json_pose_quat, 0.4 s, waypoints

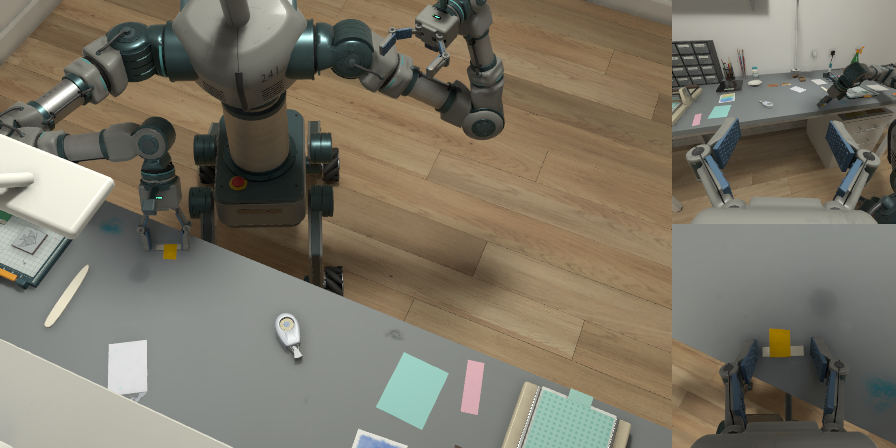R 524 -140 16, 52 1 -85, 1 -100 0, 62. L 280 326 255, 78 -62 -7, -62 -78 -6, 96. Base. Camera 1370 166 1361, -55 2 -84, 2 100 0
{"right": {"position": [0.524, -0.140, 0.016], "rotation": [0.003, -0.963, -0.006, -0.271], "gripper": 0.062}, "left": {"position": [0.280, 0.326, 0.255], "rotation": [0.207, 0.684, -0.260, 0.650], "gripper": 0.096}, "base": [0.000, 0.000, 0.000]}

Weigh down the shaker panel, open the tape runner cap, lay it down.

{"right": {"position": [0.525, -0.140, 0.007], "rotation": [0.003, -0.964, -0.002, -0.267], "gripper": 0.061}, "left": {"position": [0.281, 0.326, 0.255], "rotation": [0.206, 0.684, -0.260, 0.650]}}
